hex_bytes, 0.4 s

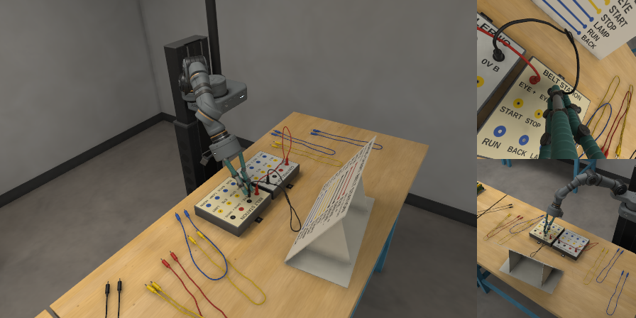R -11 741 897, 40 83 -39, 60 -55 -58, 14. Base. Camera 832, -3 56 83, 100 5 0

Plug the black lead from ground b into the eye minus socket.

7F67E480D7FB81780FFF6800800800
